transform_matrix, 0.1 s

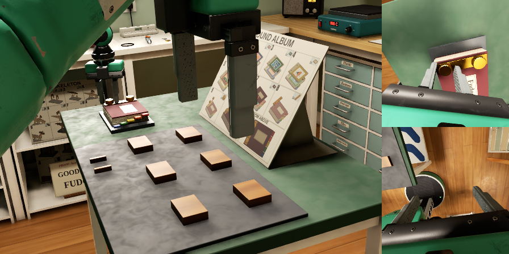R 411 -372 334, 0 0 -100, 0 -100 0, 110. L 510 596 58, 1 1 -100, 90 -44 0, 35. Camera 234 -752 474, 35 86 -36, 92 -40 -6
right matrix: 1.000 0.000 0.005 0.411 0.000 -1.000 -0.002 -0.372 0.005 0.002 -1.000 0.334; gripper: 0.110
left matrix: 0.436 0.900 0.007 0.510 0.900 -0.436 0.007 0.596 0.010 0.003 -1.000 0.058; gripper: 0.035

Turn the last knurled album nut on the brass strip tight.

right matrix: 1.000 0.000 0.005 0.411 0.000 -1.000 -0.001 -0.372 0.005 0.001 -1.000 0.334
left matrix: -0.081 0.997 0.001 0.509 0.997 0.081 0.001 0.596 0.000 0.001 -1.000 0.058
